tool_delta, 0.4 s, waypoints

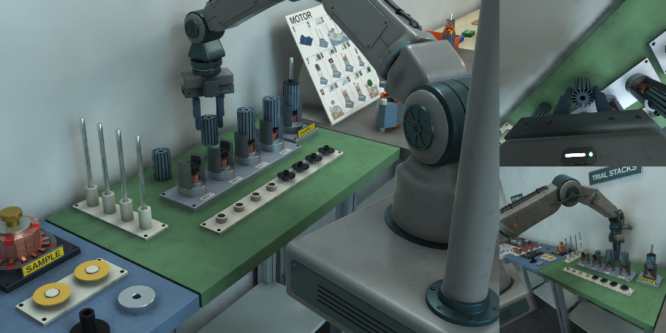R -101 545 1392, 0 100 0, 96 0 27, 39. Camera 1407, -1 43 90, 100 1 0

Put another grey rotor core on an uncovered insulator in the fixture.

R420497433500501503462
